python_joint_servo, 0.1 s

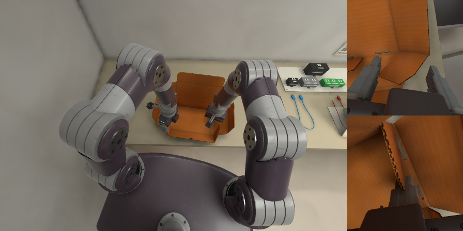R joints -13 46 32 88 -5 10 27, 444 -105 30, 7 0 -100, -17 -99 -1, 2. L joints -14 12 61 92 1 16 -93, 348 115 87, -1 0 -100, -96 28 1, 74. Torso joints 750. Base. Camera 5 15 828, 47 10 -88, 22 -98 0
right.servo_j([-0.224, 0.795, 0.551, 1.543, -0.084, 0.182, 0.478])
right.gripper.move(0.002)
left.servo_j([-0.252, 0.212, 1.058, 1.607, 0.012, 0.276, -1.620])
left.gripper.move(0.074)
torso.move(0.750)
base.move(0.000, 0.000, 0.000)

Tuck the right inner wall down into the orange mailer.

right.servo_j([-0.221, 0.813, 0.546, 1.532, -0.060, 0.189, 0.451])
right.gripper.move(0.000)
left.servo_j([-0.238, 0.243, 1.036, 1.568, 0.001, 0.302, -1.618])
